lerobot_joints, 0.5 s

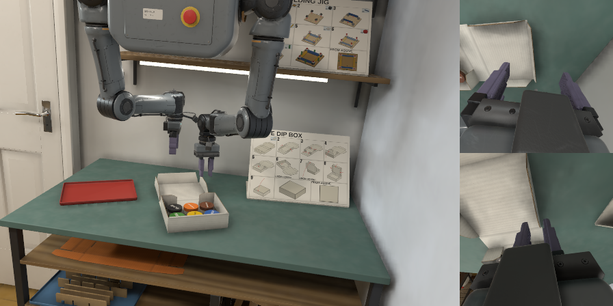R joints 1 0 -31 81 -12 -86 18, 349 -42 88, -7 -3 -100, 43 -90 0, 26. L joints 5 -2 -25 86 35 -94 90, 425 117 153, -5 -1 -100, 98 19 -5, 94. Torso joints 675. Base. Camera -992 -278 603, 95 10 -30, 13 -99 8
{"right_j1.pos": 0.8, "right_j2.pos": -0.1, "right_j3.pos": -31.0, "right_j4.pos": 80.8, "right_j5.pos": -12.3, "right_j6.pos": -86.2, "right_j7.pos": 17.6, "right_grip.pos": 28, "left_j1.pos": 5.3, "left_j2.pos": -1.7, "left_j3.pos": -24.5, "left_j4.pos": 85.8, "left_j5.pos": 35.1, "left_j6.pos": -94.3, "left_j7.pos": 90.3, "left_grip.pos": 100, "t1.pos": 675.0, "forward.pos": 0.0, "left.pos": 0.0, "turn_left.pos": 0.0}

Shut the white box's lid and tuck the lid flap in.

{"right_j1.pos": 2.2, "right_j2.pos": -0.3, "right_j3.pos": -31.4, "right_j4.pos": 77.2, "right_j5.pos": -11.9, "right_j6.pos": -84.1, "right_j7.pos": 17.5, "right_grip.pos": 28, "left_j1.pos": 9.6, "left_j2.pos": -3.0, "left_j3.pos": -25.5, "left_j4.pos": 82.1, "left_j5.pos": 41.6, "left_j6.pos": -95.9, "left_j7.pos": 99.6, "left_grip.pos": 100, "t1.pos": 675.0, "forward.pos": 0.0, "left.pos": 0.0, "turn_left.pos": 0.0}
